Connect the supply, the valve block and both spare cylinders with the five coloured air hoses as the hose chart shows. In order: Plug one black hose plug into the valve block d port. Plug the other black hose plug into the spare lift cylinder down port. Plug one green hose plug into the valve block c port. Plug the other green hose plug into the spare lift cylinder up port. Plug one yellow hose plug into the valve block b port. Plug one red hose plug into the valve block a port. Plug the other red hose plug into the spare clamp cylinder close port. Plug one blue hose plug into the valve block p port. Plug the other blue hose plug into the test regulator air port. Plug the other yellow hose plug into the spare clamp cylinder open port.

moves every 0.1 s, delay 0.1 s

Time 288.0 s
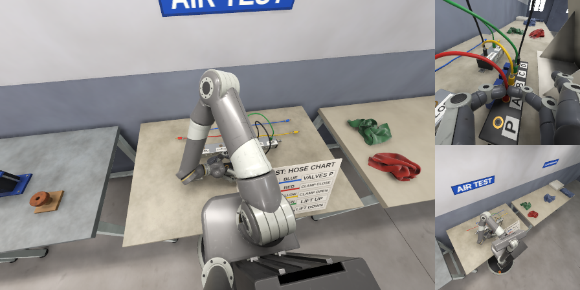C557 R524690346585537537540501408000t500485659i530596676m500509662r470595676e499578352

R499499499t500501497i500517491m500496493r500518490
Rt500491499i500522486m500512498r500522487e504501502
Rt500488500i500518488m500516499r500520487
Rt500487501i500512491m500516501r500514490
Rt500493500i500509492m500508501r500509493
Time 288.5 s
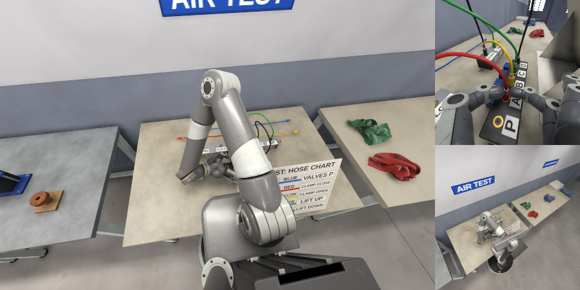C557 R523690346585538537540501408019t500477658i530617663m500520660r470618662e500578353

R498499499500501500500t500498499
R495497498500503500500
R491494497500506500500m500499500
R487490496500508500500
R482485494500511500500
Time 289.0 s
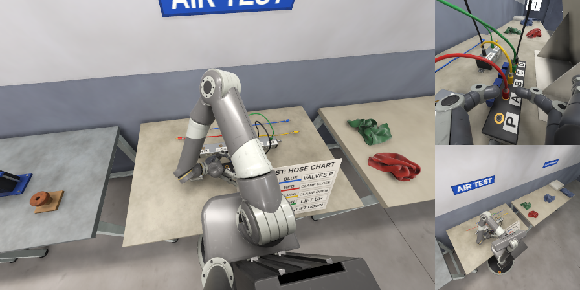C557 R520688345587538532534501406028t500473657i530624657m500524660r470624658e500576352

R478480493500514500500
R475474498500512500500e502484492
R472469505500508501500e502479489
R470472514499505506500
R467479523498503511500
